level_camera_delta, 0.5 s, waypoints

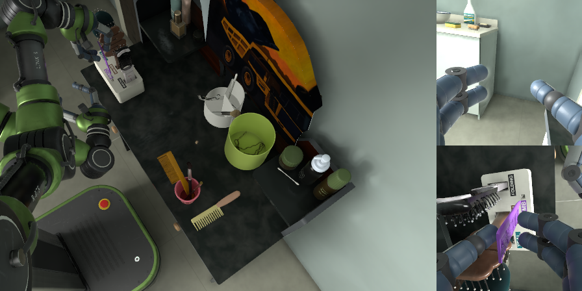R -258 831 606, 23 97 4, -82 22 -52, 18, tips 0 -19 145, 12 17 146, -12 16 146. L -357 923 524, -70 1 71, 71 -2 70, 42, tips 0 30 145, 12 -29 146, -12 -29 146. Base. Camera 1030, 7 92 38, 100 -8 0

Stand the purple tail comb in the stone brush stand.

R525435463500500500501t500500500i500500500m500501500 L500500500500500500499t500500500i500500500m500500500 B500500500
